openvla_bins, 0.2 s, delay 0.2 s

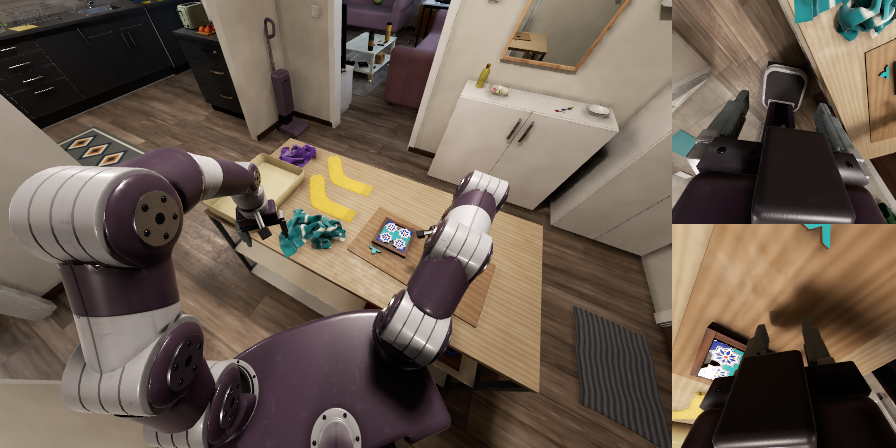R 395 110 929, -1 59 81, 26 78 -57, 48. L -198 36 647, 0 59 81, 96 -24 17, 94. Base. Camera 876, 0 -59 -81

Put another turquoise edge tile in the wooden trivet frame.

161 135 127 128 127 127 131 128 128 128 128 128 128 255 128 128 128
